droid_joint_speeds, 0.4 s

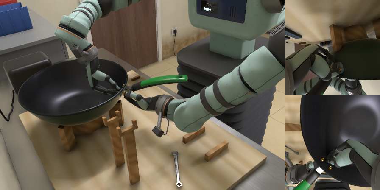R joints 74 38 -61 74 134 -103 132, 498 -48 1006, -51 72 -47, 30 -36 -88, 0, tips 11 38 103, 18 44 105, 4 44 105. L joints 83 39 -118 91 -91 -55 56, 483 -34 994, 48 -73 48, 35 67 66, 0, tips 16 -29 91, 17 -46 92, 6 -37 55. Torso joints 301. Base. Camera 831 484 1397, -52 -65 -56, -75 66 -7

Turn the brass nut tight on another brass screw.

[0.00, 0.00, 0.00, 0.00, 0.00, 0.00, 0.00, 1.00, 0.000, 0.000, 0.000, 0.000, 0.000, 0.000, 0.000, 0.000, 0.000, 0.00, 0.00, 0.01, -0.01, -0.01, -0.02, 0.07, 0.96, 0.001, 0.027, 0.010, -0.005, -0.025, 0.013, 0.000, 0.000, 0.003, 0.000, 0.000, 0.000, 0.000]
